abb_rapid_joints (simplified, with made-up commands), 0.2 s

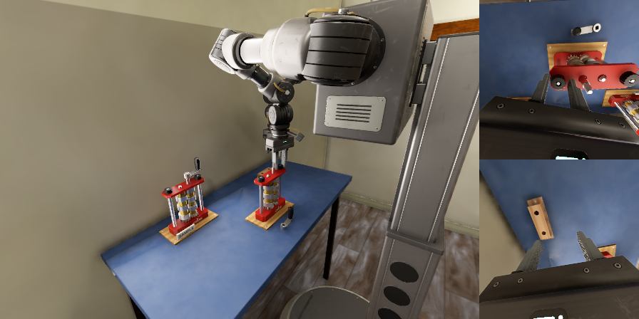R joints 91 27 -122 101 -58 -5 73, 491 -221 161, 0 1 -100, -100 1 0, 68. L joints 98 -14 -123 112 -55 -5 -164, 341 -24 194, 0 0 -100, 27 96 0, 35. Torso joints 855. Base. Camera -82 707 553, 61 -70 -37, -76 -64 -5
T_ROB_R: MoveAbsJ [91.0,26.9,-122.3,101.4,-58.1,-4.8,73.5], v10, fine, tool0;
T_ROB_R: g_MoveTo 68.1;
T_ROB_L: MoveAbsJ [98.2,-13.7,-122.7,112.0,-54.7,-4.6,-164.1], v10, fine, tool0;
T_ROB_L: g_MoveTo 35.4;
Set_torso [855.5];
Set_base [0.0,0.0,0.0];

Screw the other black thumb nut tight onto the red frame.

T_ROB_R: MoveAbsJ [91.0,26.9,-122.3,101.3,-58.1,-4.8,73.5], v10, fine, tool0;
T_ROB_L: MoveAbsJ [96.8,-12.8,-121.1,111.9,-56.9,-5.2,-146.7], v40, fine, tool0;
Set_base [-0.1,0.0,0.0];
